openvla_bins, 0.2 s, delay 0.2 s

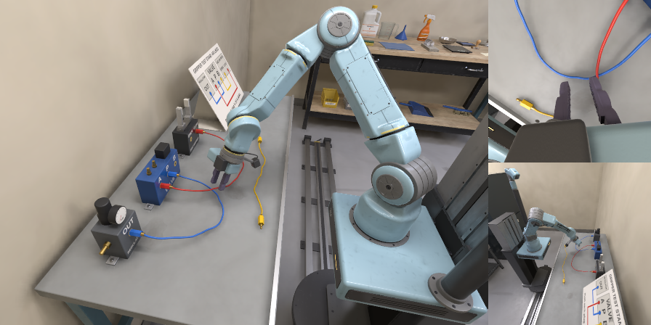R -68 67 762, -34 87 36, -65 -49 58, 28. Camera 608, 4 -79 -62

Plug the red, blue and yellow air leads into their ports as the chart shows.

146 135 124 131 106 109 98
